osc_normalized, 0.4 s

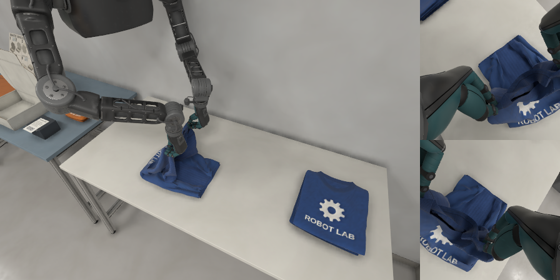R 377 -52 1023, -64 -24 -73, 68 26 -68, 0, tips 17 42 123, 22 52 126, 3 46 125, -12 46 122. L 329 106 1033, -63 -24 -74, -69 -26 68, 0, tips 16 -37 125, 22 -49 125, 4 -47 125, -13 -47 122. Base. Camera 1016 -407 1745, -53 49 -69, 68 73 0

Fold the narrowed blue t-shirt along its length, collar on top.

[-0.179, -0.068, 0.002, 0.007, 0.007, 0.000, 1.00, 0.000, 0.000, 0.000, 0.000, 0.000, 0.000, 0.000, 0.000, 0.000, 0.000, 0.000, 0.000, -0.175, -0.066, -0.004, 0.000, 0.000, 0.000, 1.00, 0.000, 0.000, 0.000, 0.000, 0.000, 0.000, 0.000, 0.000, 0.000, 0.000, 0.000, 0.000, 0.175, 0.065, 0.000]
